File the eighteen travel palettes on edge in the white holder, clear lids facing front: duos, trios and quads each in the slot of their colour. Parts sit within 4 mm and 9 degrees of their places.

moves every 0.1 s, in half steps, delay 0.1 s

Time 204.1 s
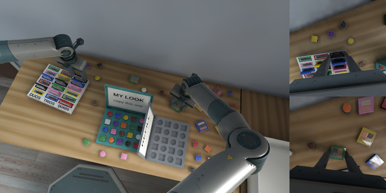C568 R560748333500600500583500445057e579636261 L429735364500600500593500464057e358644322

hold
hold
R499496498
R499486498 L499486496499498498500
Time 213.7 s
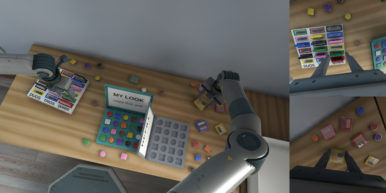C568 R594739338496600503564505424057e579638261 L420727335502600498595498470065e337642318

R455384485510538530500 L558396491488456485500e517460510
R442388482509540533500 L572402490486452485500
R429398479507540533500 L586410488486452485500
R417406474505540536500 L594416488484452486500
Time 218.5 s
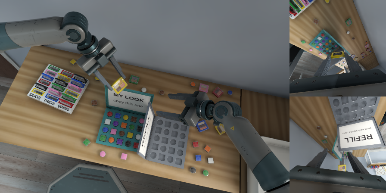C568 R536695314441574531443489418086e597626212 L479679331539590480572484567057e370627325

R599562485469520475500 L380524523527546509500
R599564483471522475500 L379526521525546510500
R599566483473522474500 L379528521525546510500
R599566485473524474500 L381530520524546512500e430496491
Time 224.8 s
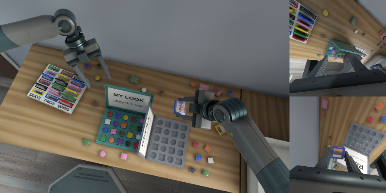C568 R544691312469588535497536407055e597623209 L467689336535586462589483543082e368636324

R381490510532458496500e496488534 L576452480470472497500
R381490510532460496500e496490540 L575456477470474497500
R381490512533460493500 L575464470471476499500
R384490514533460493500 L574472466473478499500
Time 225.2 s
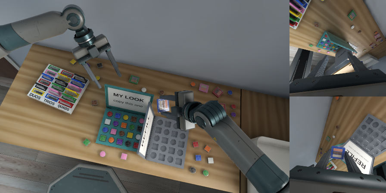C568 R526689314462583542518551416055e596622215 L479682333541578454581491557082e376636324

R385488517535462491500 L569482462477480500500
R386484521535462491500 L560490460481484499500
R388478529533466491500e485488578 L546498463485488500500
R396474535531468492500e482486581 L534500471
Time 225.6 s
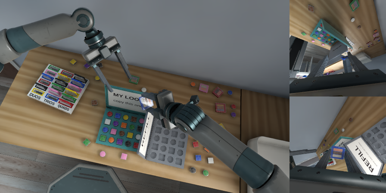C568 R509688317457576548537564432055e595621225 L489680328546572449575498566082e383639323

R413472539525476493500 L520502480
R430474535517482495500 L509500487e512502499
R455478526 Le508498500
R473486515506496498500 L499496496500500500465
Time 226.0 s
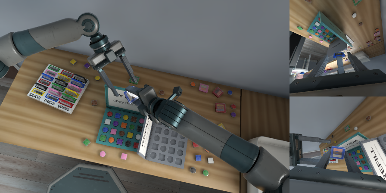C568 R497685322453572552546570445055e592620234 L493680325547571448574500568082e384640323

hold
R492494502 L496496499
hold
hold
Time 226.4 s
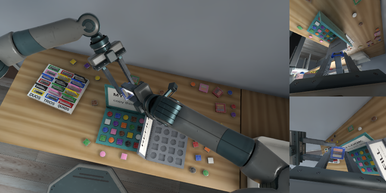C568 R494683324453571552548571448055e591619237 L493680325547571448574501567051e384639323

hold
L498500499499500498494
hold
hold
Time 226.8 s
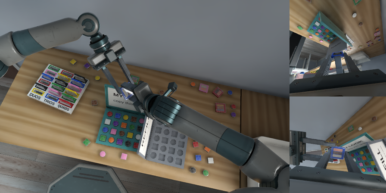C568 R494683324453571552548570447055e591619238 L493680325548571448574500567051e384639323

hold
hold
R498496499501500502511
hold
hold
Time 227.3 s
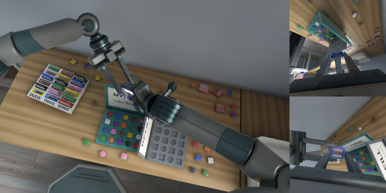C568 R493683324453571552548570447066e591619238 L493680325548570448574500567051e384639323

hold
R502498493500498500518 L494496502
R511496487501498498500 L487494507502500499500
R531494475501498496500 L473492517504502501500
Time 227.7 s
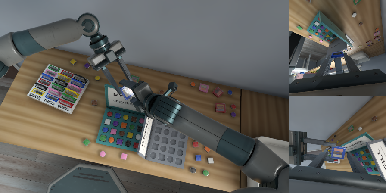C568 R494683324452571552548571448084e591619236 L493680325548570448574500567051e384639323

R557496465499496490500 L455494526510506499500
R587504463500492485500 L434498532516512500500
R612516469499488480500 L414504535523518500500
R627530479500486475484e517510423 L398512530529522501500e434482507
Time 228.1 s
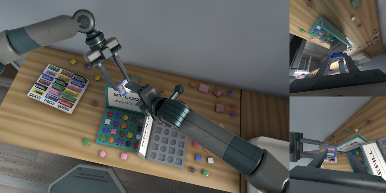C568 R503683320455573551553568449084e594620225 L486680330546573450576496565051e378638324

R636542492499484471500e511508439 L391522524531526500500e422482504
R639550501499482471500 L387530517533528502500e418490501
R640554507497482472500 L385534511532530502500e417496497
R641558511497482472500 L384536505532532502500e414498493
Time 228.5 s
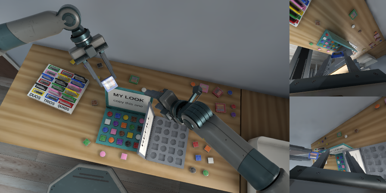C568 R525690319461579547566560454068e596622216 L470683334540581457584486553051e365636324

R641558511497482472500 L385538503532532504500
R641558511496480470500 L385540501532532504500
R641560511496480470500 L385540501531532507500
R641558511494480470500 L385540501529534507500
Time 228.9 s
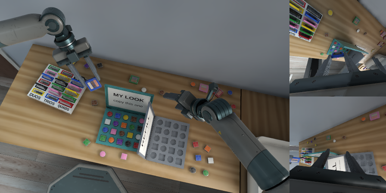C568 R547699321469585542578548461068e596623214 L452689334532589466592480535051e351635322

R640558513495480472500 L386540500529534507500
R640558513495480472500 L386542500527534508500
R640558513495480472500e493502543 L386542500527534509500
R640558513493480473500 L384542499525536510500e426496476
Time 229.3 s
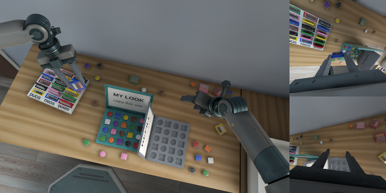C568 R569709324477590537588536469068e596624218 L435696335523594476597480515051e338636319

R641558511493480473500 L384542499525536510500
R640558513493480473500 L386542500526536512500
R639560511493480473500 L389544502524536512500
R638564514491478473500 L393550501524536514500
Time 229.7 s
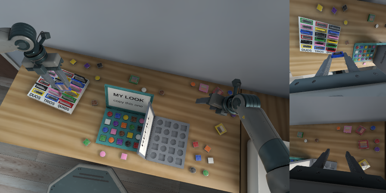C568 R591718326485594531595522478068e594625226 L417703335514598486599485493051e326636314

R634570515491478473500 L399560501522536515500
R622574518492478475500 L411566500520534513500
R604578519492480477500 L427566498518530512500
R581572516493484481500 L446560498513524511500
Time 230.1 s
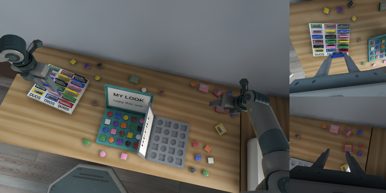C568 R611729329494597525599509489068e591631238 L402712335505600495596494473051e318639310

R553560513494488485500 L465546499508516508500
R531540508 L479532499505510505500
L489518499
hold
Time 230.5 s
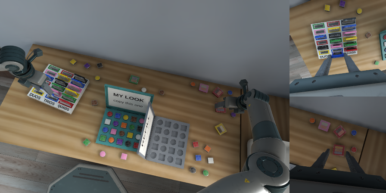C568 R620739331499598522600502495068e587637246 L397720335501600500593499464051e316641308

R500500500501500498500
hold
hold
hold
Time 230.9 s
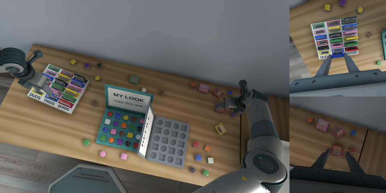C568 R621739331500597522600501495068e587637246 L397721335500600500593500464051e316641308

hold
hold
hold
R497494497
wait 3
R498502499499500498500 L499506498
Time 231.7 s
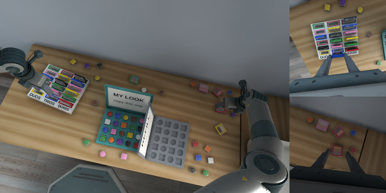C568 R621739331500597522600501495068e587637246 L397721335500600500593500464051e316641308

R498508501 L499516498e505502503
R496518501e489510521 L499534496502500499500
R496526501 L497548497
R497530503 L498556499
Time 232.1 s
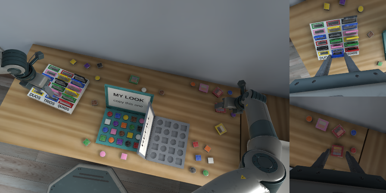C568 R620742332501598522600500495068e586638248 L397725335500600501593500464051e316642308

R497528503 L498558499502498499500
R499522502 L498552499
R498514501 L499544496
R498506501 L499532498
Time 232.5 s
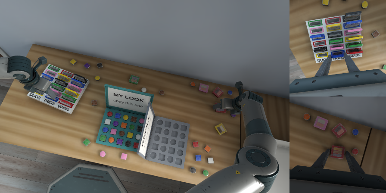C568 R621746332501598522600500495068e585641250 L397733335500600501594500465051e317647308

L498518499
L498508499
hold
hold
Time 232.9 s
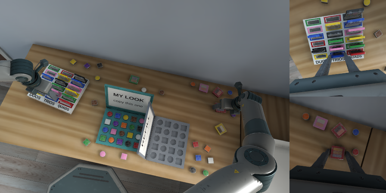C568 R620747332501598522600500495068e585641250 L397736335501600502594500465051e317649308

R498496499499502498476 L498498499500500500510
L498498499500500500508
hold
R498496499500500500500
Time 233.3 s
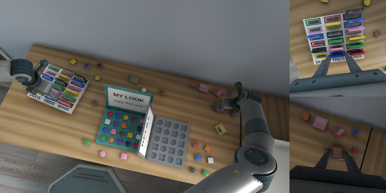C568 R620747332502598522600500495055e585641250 L397736335500600501594500465059e317649308

L499496498
R497486495 L499486498
R492474492 L502470499499498498500
R484454488 L508442498498490494500
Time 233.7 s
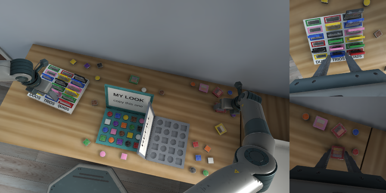C568 R620746332501598522600500495055e585640249 L397734335501600501594500465059e317648308

R471434483502500501500 L515418496496482491500
R451418478503502505500 L533400493491472488500
R430408477504506509500 L552392493488466485523e512456515
R409410476506510515500 L572394492485460481500
